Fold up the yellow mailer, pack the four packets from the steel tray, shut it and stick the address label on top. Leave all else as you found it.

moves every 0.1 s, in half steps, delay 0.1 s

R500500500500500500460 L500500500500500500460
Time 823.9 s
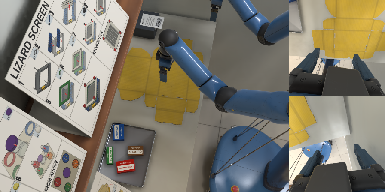C562 R579866560500600500533500594094e625832500 L515851469500600500533500594094e569815414

R490500494501500502460 L497502495501500502460
R474500484503500505460 L490504485503500505460
R452502473503498510500 L479510472503498510500
R432504463505498513460 L471516461503498514460
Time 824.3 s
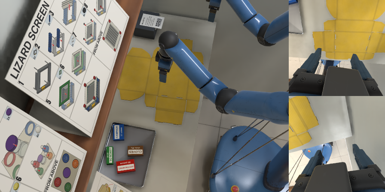C562 R573866557496600501532500595071e625832498 L513853466496600501532500595070e570818412

R416506455506498515460 L464520451505496518460
R406506449505496518460 L459524442506496520460
R403506446506496520460 L455526438506496521460
R401506447506496520472 L454528436507496523473
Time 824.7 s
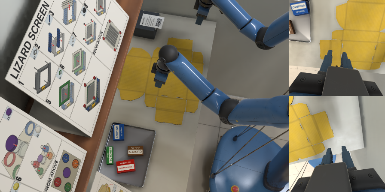C562 R552867546484598505530500595014e621832494 L504858454481598505530500596013e573824402

R401506447506496520500 L455532438507496523500
R401506447506498520500 L456536441506498521500
R401508447506498520500 L458542445506498520500
R402512449506496520500 L464550451505496518500
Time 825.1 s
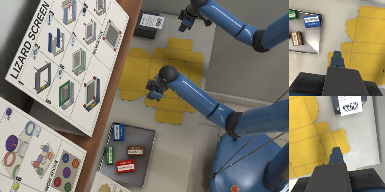C562 R530869534470595509528500596000e616831490 L494866441466593510527500596000e579830392

R414522454505496518500 L475552465503498514500
R432532463504498516500 L489550483502500508500
R457538477 L495544496
R482538491500500504500 L500532500
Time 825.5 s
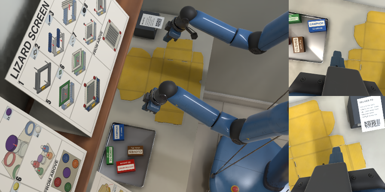C562 R515876526460591511526500596000e611830488 L490877436460591511527500596000e582832389

R496526500 L500518500
R501510502
hold
R502500499 L502498499
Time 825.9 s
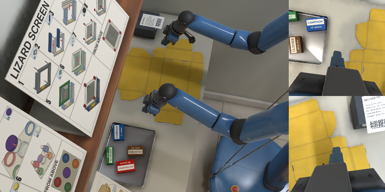C562 R514880526459591511527500596000e611830488 L490880436459591511527500596000e582832388

hold
B500496502
B500485507
B499472513
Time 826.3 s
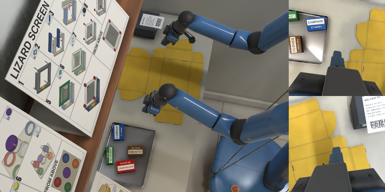C562 R514879526459591511526500597000e612830490 L490880436459591511526500597000e584832390

B499462517
B499457519
B499458519
B499464517
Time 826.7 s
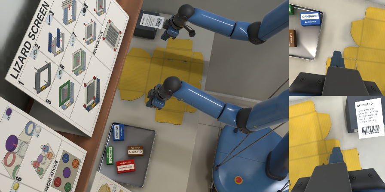C562 R515880537459591508520500598000e614830505 L496879446459591508520500598000e591832404

B499475513
L495502489 B500489507
hold
hold
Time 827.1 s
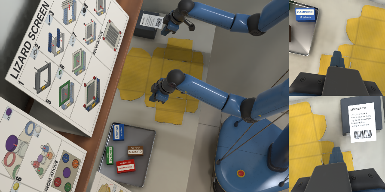C562 R514880540459591507518500598000e614830511 L498879448458591507518500598000e594832409

hold
hold
hold
hold
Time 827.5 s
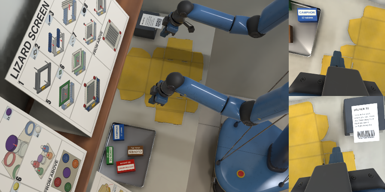C562 R514880539459591507518500598000e614830510 L498880447459591507518500598000e594832408

hold
hold
hold
hold
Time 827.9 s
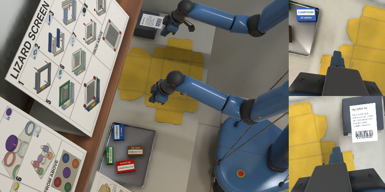C562 R514880539459591507518500598000e614830510 L497880447459591508518500598000e594832409

R501506502e500508500 L501506502e500508500
R501522504e500522500 L501520504e500522500
R501538502e500536500 L501536502e500536500
R500548500e500542500 L500548500e500542500
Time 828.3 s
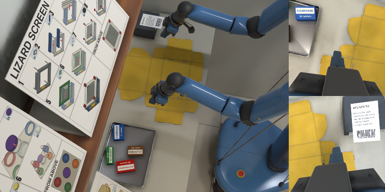C562 R514885539459591507518500598000e614834510 L498884448459591507518500598000e594836409

R499550498e500542500 L499552498e500542500
R499544498e500540500 L499544498e500540500
R500538500e500540500 L500538500e500540500
R502528499e500540500 L502528499e500540500
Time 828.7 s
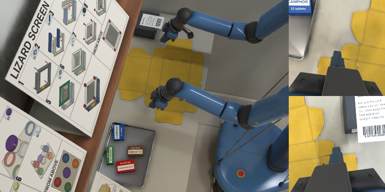C562 R514895539459591507518500598000e614844510 L497895447459591507518500598000e594846409

Re500526500 L503512501e500526500
R500502500
L500498500
hold
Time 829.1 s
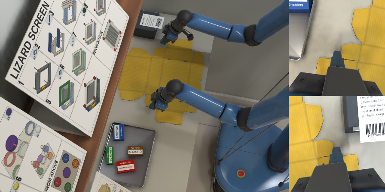C562 R514897539459591507518500598000e614847510 L498896448459591507518500598000e594849409

hold
R503516501 L500518500
R503530503 L499532503
R503530503 L501532502
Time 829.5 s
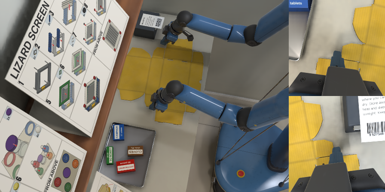C562 R514900539459591507518500598000e614847510 L497900448459591507518500598000e594849409

R502522499 L502522499
R510512492 L508512493
R519504484500502500500 L513504484500502500500
R531502475500504500500 L520504475500504500500
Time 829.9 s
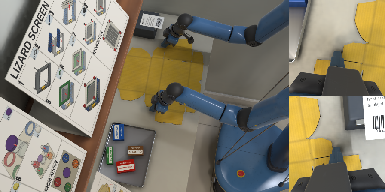C562 R516903538458591508518500598000e617848509 L498903447458591508519500598000e595849408

R538502465500504500500 L526504463
R545502456499504498500 L531504453499504498500
R546502449499504498500 L529504449497506499500
R537502448500504500500 L522504452497504499500
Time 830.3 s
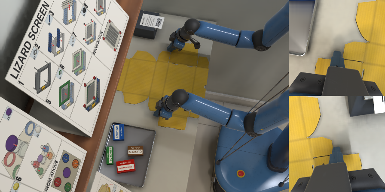C562 R525903529459591509522500598000e626852505 L504903438458590510522499598000e603852403

R527502455500504500500 L513504458499504496500
R516502465499504498500 L508504467
R508500477 L504502477497500499540
R501486491496502500500 L503488490498500501540
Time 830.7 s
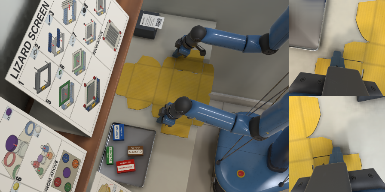C562 R529903522459591511524499597000e632853502 L506903432459590511524499597000e606853400

R495472504492502501500 L504472500497500499540
R487470510482502503500 L522466513497500499540
R480480510469502504500 L545472521500500500540
R480488510463504504500 L570484528500500500540
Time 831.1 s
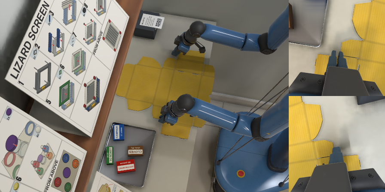C562 R526898523457590498526514596000e628852504 L511897433459591510524500597022e610854399

R480494508464506506500 L586494532500500500534
R480498504465504505500 L595498533
R479498502465504505500 L597498532
R480498504463504504500 L595498533
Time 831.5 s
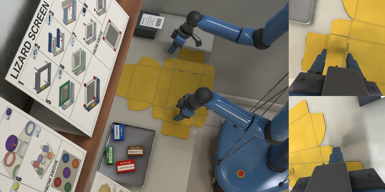C562 R521897524453585476528540587000e623850509 L532896441459591510524500597056e624855394

R480498504464504506500 L596500535
R478498505465506505500 L594502535
R481500506465506503500 L589504533
R479498506465504505500 L571516527
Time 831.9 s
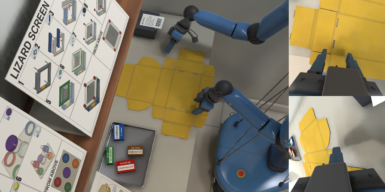C562 R517897525449573455530564571000e617848515 L553896448459591510524500597056e632854385

R479496506464504506500 L551530520
R479498506464504506500 L529530512
R480500504465504505500 L509524507
R479504502465506503500 L501518504
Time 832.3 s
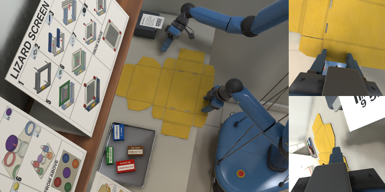C562 R512896526445556438528582550000e611843523 L560902451459591510524500597056e633854382

R479510502467506503500 L501514502
R482520499477504503500 L500514500
R489526494488500503500 L500516500
R496518495
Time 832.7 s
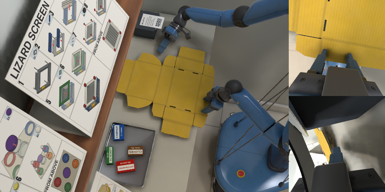C562 R508900526442542431527591533000e600833530 L560904451459591510524500597056e633854382

R499506498
hold
hold
hold
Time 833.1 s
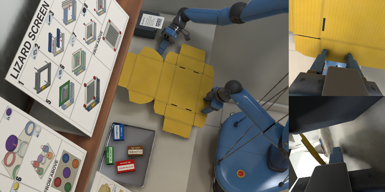C562 R508901526442542430527591533000e599832531 L560904451459591510524500597056e633854382

hold
hold
hold
hold
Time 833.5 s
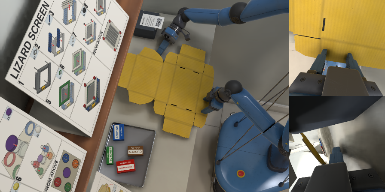C562 R508901526442542431527591533000e599832531 L560904451459591510524500597056e633854382

R492500486
R485500469
R477500453
R472500442
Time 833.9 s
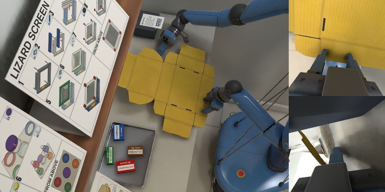C562 R505901519442542430527591533000e598833528 L560904451459591510524500597056e633854382

R471500438
R472500442
R478498455
R485500467
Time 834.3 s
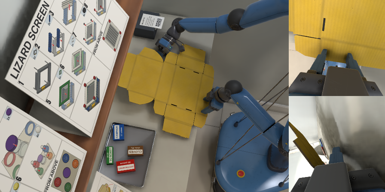C562 R499901507442543430527591533000e595833522 L560904451459591510524500597056e633854382

R493500483 L500496500
R499500496 L500488500500500500538
L500484500501500502500
L497478503501500504500
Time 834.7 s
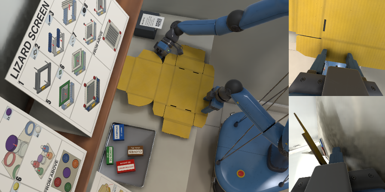C562 R498901505442542431527591533000e595833521 L560902451459590510524500597064e633854382

L492466507503500512500
L482458514504500520500
L460462523507500527500
L439468531508500531500
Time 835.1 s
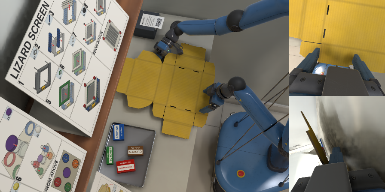C562 R498901505442542431527591533000e595833521 L555894454446583513524500597094e632854382

L430474535509500533500
L426482536508500536500
L429500533507500534500
L436518528508502529500
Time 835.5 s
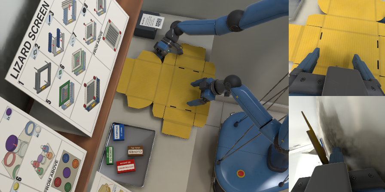C562 R498901505442542431527591533000e595833521 L539891462427566517524500597094e629855387

L455530518506502521500
L476534510504500511500
L489532504502500506500
L498532501
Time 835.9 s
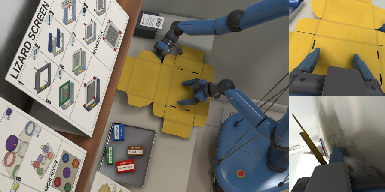C562 R498901505442543431527591533000e595833521 L532898465421557520524500597094e627855390

L502532499
L501532497
L500528496
hold
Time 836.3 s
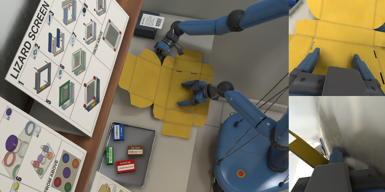C562 R499901505442542430527591533000e595833521 L532901466419555521525500597094e626855391

hold
R499484492503490497500
R502466484506478493500
R509454485507470495500
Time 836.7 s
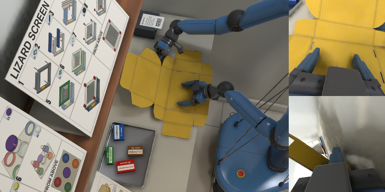C562 R499898503448545427526589537000e594833521 L532901466419555521525500597094e626855391

R518448491507466495500
R526448494507464495500
R531452492505462496500
R541456490503462497500
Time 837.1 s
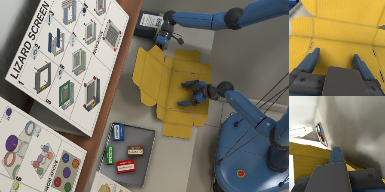C562 R505886502470549418516587547000e591830522 L532901466419555521525500597094e626855391

R549458487501464497500
R560466484499472498500
R572474482500482500500
R579486481500490500500
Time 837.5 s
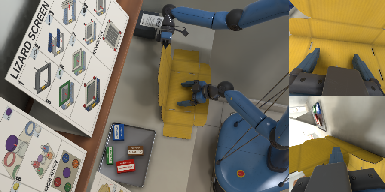C562 R518878499488550414506586550000e598836520 L532901466419555521525500597094e626855391

R581498480
R578514484
R569522485
R549524489
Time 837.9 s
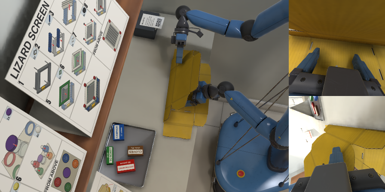C562 R535880495489550414506586550000e614846514 L532901466419555521525500597094e626855390

R531520492
R514512497
R500504500
R486496503
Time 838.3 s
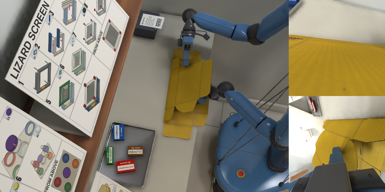C562 R539882494489550414505587550000e618848513 L532901466419555521525500597094e626855390

R471486508
R454480514
R440482518
R432488519
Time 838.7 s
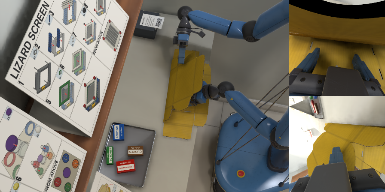C562 R530878497489550414506587549000e609844516 L532901466419555521525500597094e626855390

R432496519
R432508519
R435514520502502499500
R446518522504510499500
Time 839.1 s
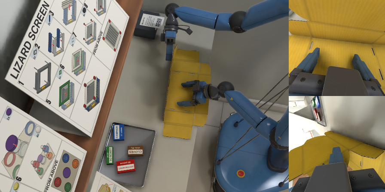C562 R516879501490550414506587549000e593832522 L532901466419555521525500597094e626855390

R462522524506516500500
R482524540517518500500
R496524555525516498500
R504528559529512497500
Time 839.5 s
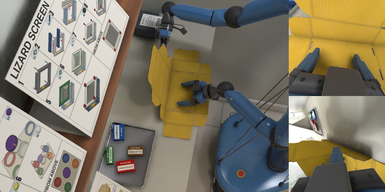C562 R511884509480559422513581558000e594831524 L532901466419555521525500597094e626855390

R505530554533508495500
R505534545535504495500
R505536535533498495500
R507536523530492494500
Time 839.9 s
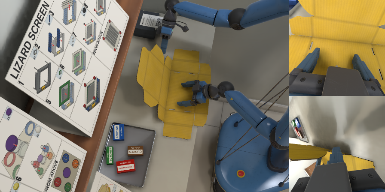C562 R513891520480577440517563575000e596834523 L532901466419555521525500597094e626855390

R506532515526492496500
R501518508516494498500
R499506503
R498502501
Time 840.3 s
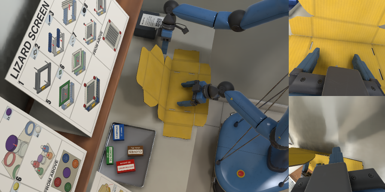C562 R514895522484585449515553584000e596834521 L532901466419555521525500597094e626855390

hold
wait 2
R496502501
R494504502
hold
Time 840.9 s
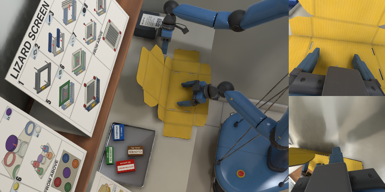C562 R514895522484585449515553584000e596834521 L532901466419555521525500597094e626855390

hold
hold
R492510486500498500500
R487522473500496500500
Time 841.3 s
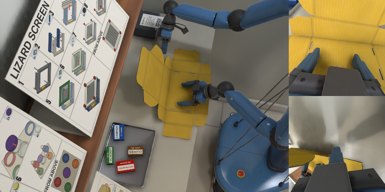C562 R514896521485585449514553584000e595833521 L532901466419555521525500597094e626855390

R481528464500494500500
R484526466500494500500
R503518486
R525506507503500503500
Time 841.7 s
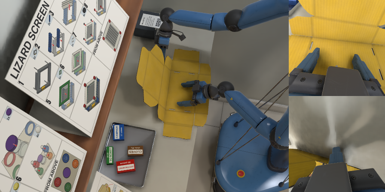C562 R512901515487585449511553584000e593832519 L532901466419555521525500597094e626855390

R539494512
R546486503501500504500
R547482494502500506500
R545482484501500504500
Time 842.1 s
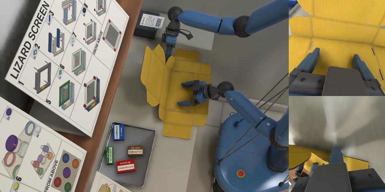C562 R522898516483585451509551585000e606842516 L532901466419555521525500597094e626855390

R539480474501500504500
R533482465502500506500
R526486457502500506500
R517488452501500504500
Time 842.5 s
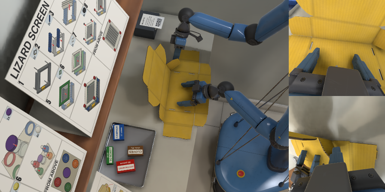C562 R530894508479586453507550586000e617848510 L532901466419555521525500597094e626855391

R507492448503500503500
R497498445504500505500
R487504447502500506500
R478508451502500506500
